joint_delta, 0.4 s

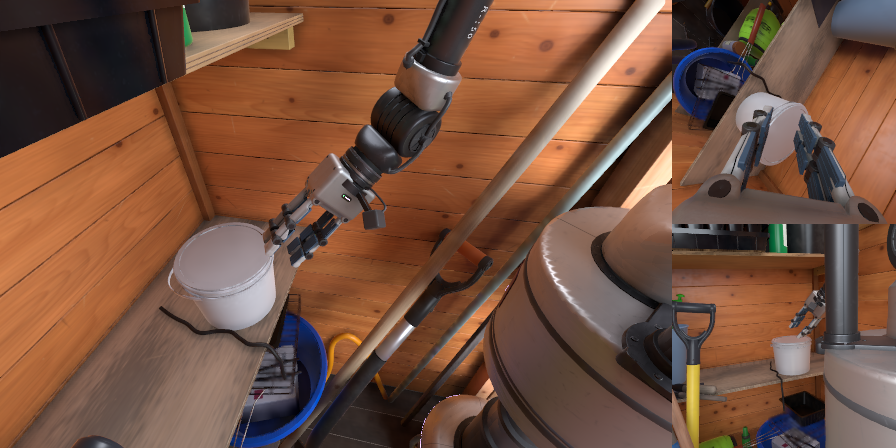R joints -32 33 128 122 33 -68, 393 368 212, 21 68 -70, 21 67 71, 40. Torso joints 257. Camera 56 496 551, 64 -42 -65, -56 -83 0

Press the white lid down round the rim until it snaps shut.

R537469563486523468533
